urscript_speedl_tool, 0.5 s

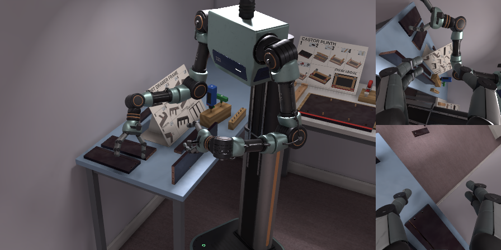R -249 1135 1670, -7 81 -58, -85 -36 -40, 108, tips 0 -63 146, 12 62 147, -12 62 146. L 7 980 1577, -52 28 81, 7 -93 36, 62, tips 0 40 145, 12 -39 147, -12 -39 146. Base. Camera 1270, 0 51 86, 100 0 0

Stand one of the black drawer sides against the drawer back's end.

speedl(in_tool([-0.172, 0.014, 0.004, 0.46, -0.47, -0.57]), a=5) # right
rq_move(35) # right
set_thumb([0.000, 0.000, 0.000]) # right
set_index([0.000, 0.000, 0.000]) # right
set_middle([0.000, 0.000, 0.000]) # right
speedl(in_tool([0.000, 0.000, 0.000, 0.00, 0.00, 0.00]), a=5) # left
rq_move(130) # left
set_thumb([0.000, 0.000, 0.000]) # left
set_index([0.000, 0.000, 0.000]) # left
set_middle([0.000, 0.000, 0.000]) # left
set_base([0.000, 0.000, 0.000])
